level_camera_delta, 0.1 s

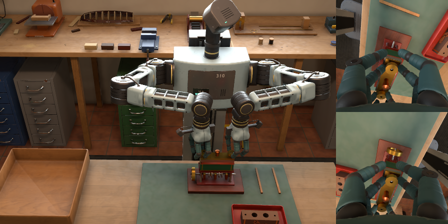R 117 990 1106, -1 100 -1, -26 0 97, 17, tips 18 -18 129, 19 15 128, -19 18 130, -19 -19 131. L 257 990 1113, -1 100 0, 26 0 -96, 18, tips 19 19 130, 19 -16 128, -19 -19 131, -19 19 131. Base. Camera 2026, 0 59 81, 100 0 0

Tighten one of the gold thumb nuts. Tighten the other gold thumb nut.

R499499509500553500483t500536473i500455456m500449450r500553449 L500500492499554500482t500468479i500541466m500549459r500451459 B500500500
